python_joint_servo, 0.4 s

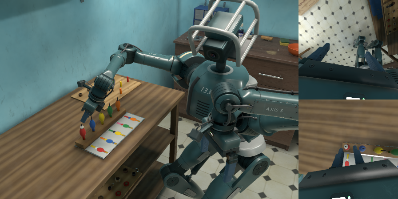R joints 105 27 -98 90 -107 91 94, 574 -154 149, 43 -26 -86, -53 -85 -1, 29. L joints 25 127 1 117 133 -98 22, 270 379 281, 0 0 -100, 0 -100 0, 110. Torso joints 243. Base. Camera 611 828 822, -27 -80 -53, -94 33 -2
right.servo_j([1.833, 0.479, -1.712, 1.572, -1.863, 1.582, 1.637])
right.gripper.move(0.029)
left.servo_j([0.429, 2.209, 0.020, 2.045, 2.325, -1.706, 0.392])
left.gripper.move(0.110)
torso.move(0.243)
base.move(0.000, 0.000, 0.000)

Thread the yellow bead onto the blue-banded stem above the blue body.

right.servo_j([1.872, 0.634, -1.700, 1.735, -1.847, 1.629, 1.649])
left.servo_j([0.429, 2.209, 0.021, 2.045, 2.325, -1.706, 0.393])
